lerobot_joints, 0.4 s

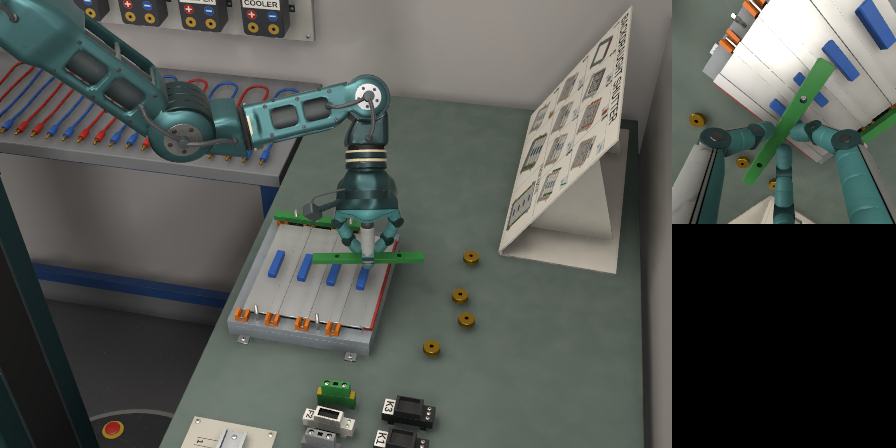R joints -24 31 63 -40 -103 -82, 522 124 97, 0 0 -100, -18 98 0, 18, tips 0 -20 152, 14 8 150, -14 8 150. Torso joints 829. Base. Camera 701 -853 1022, -17 73 -66, 98 20 -4
{"j1.pos": -24.5, "j2.pos": 31.5, "j3.pos": 63.4, "j4.pos": -39.8, "j5.pos": -102.7, "j6.pos": -82.1, "grip.pos": 12, "thumb_x.pos": 0.0, "thumb_y.pos": -20.5, "thumb_z.pos": 151.6, "index_x.pos": 13.9, "index_y.pos": 8.1, "index_z.pos": 150.0, "middle_x.pos": -13.9, "middle_y.pos": 8.0, "middle_z.pos": 150.2, "t1.pos": 828.6, "forward.pos": 0.0, "left.pos": 0.0, "turn_left.pos": 0.0}

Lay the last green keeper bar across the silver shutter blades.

{"j1.pos": -24.4, "j2.pos": 32.1, "j3.pos": 62.0, "j4.pos": -39.8, "j5.pos": -102.3, "j6.pos": -81.8, "grip.pos": 2, "thumb_x.pos": 0.0, "thumb_y.pos": -13.9, "thumb_z.pos": 148.7, "index_x.pos": 9.7, "index_y.pos": 5.5, "index_z.pos": 147.9, "middle_x.pos": -8.8, "middle_y.pos": 5.5, "middle_z.pos": 147.8, "t1.pos": 828.6, "forward.pos": -94.5, "left.pos": 7.6, "turn_left.pos": -9.6}
